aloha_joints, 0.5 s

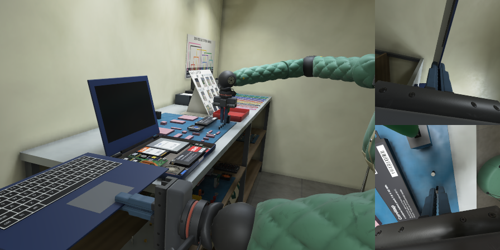R joints 93 63 -102 107 -92 80 -46, 736 -393 38, 0 0 -100, -100 0 0, 6. L joints 61 97 -93 122 -57 -39 50, 654 613 89, 100 0 0, 0 0 100, 3. Torso joints 598. Base. Camera 392 999 343, 35 -91 -23, -93 -37 6
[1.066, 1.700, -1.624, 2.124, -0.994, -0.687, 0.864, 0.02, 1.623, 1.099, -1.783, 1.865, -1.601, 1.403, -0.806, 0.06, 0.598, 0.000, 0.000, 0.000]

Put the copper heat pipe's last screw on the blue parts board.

[1.066, 1.698, -1.627, 2.123, -1.007, -0.697, 0.873, 0.00, 1.615, 1.098, -1.785, 1.864, -1.607, 1.396, -0.805, 0.19, 0.598, 0.000, 0.000, 0.000]
